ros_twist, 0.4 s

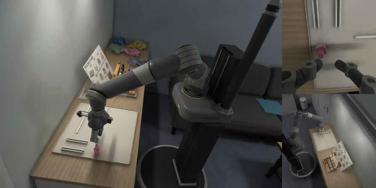R 600 203 903, -1 -5 -100, -27 -96 6, 24, tips 0 -25 176, 30 122 159, 0 22 178, -30 125 156. Base. Camera 558 920 1687, -16 -81 -57, -99 10 13

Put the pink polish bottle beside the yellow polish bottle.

twist: {linear: {x: 0.013, y: 0.034, z: -0.029}, angular: {x: 0.00, y: -0.01, z: 0.01}}
gripper: {position: 0.025}
thumb: {thumb_x: 0.000, thumb_y: 0.000, thumb_z: 0.000}
index: {index_x: 0.000, index_y: 0.000, index_z: 0.000}
middle: {middle_x: 0.000, middle_y: 0.000, middle_z: 0.000}
ring: {ring_x: 0.000, ring_y: 0.000, ring_z: 0.000}
cmd_vel: {linear: {x: 0.000, y: 0.000}, angular: {z: 0.000}}
